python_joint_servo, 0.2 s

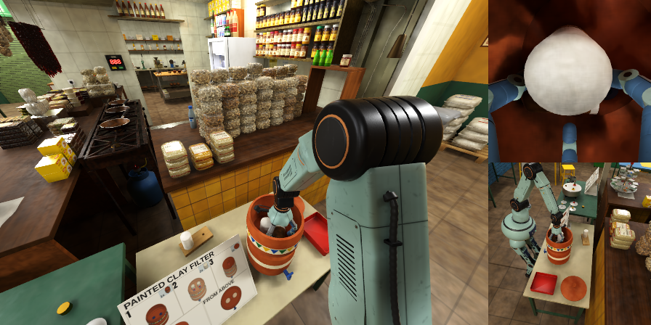R joints 15 19 126 3 30 47, 364 -102 261, -1 0 -100, 42 -91 0, 83, tips 0 -50 147, 43 25 147, -42 24 146. Torso joints 300. Base. Camera 52 176 889, 76 -31 -58, -38 -92 0
arm.servo_j([0.265, 0.326, 2.191, 0.054, 0.528, 0.826])
arm.gripper.move(0.083)
arm.move_thumb(0.000, -0.050, 0.147)
arm.move_index(0.043, 0.025, 0.147)
arm.move_middle(-0.042, 0.024, 0.146)
torso.move(0.300)
base.move(0.000, 0.000, 0.000)

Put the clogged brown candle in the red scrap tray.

arm.servo_j([0.265, 0.329, 2.192, 0.055, 0.522, 0.825])
arm.move_index(0.043, 0.024, 0.147)
arm.move_middle(-0.043, 0.025, 0.146)
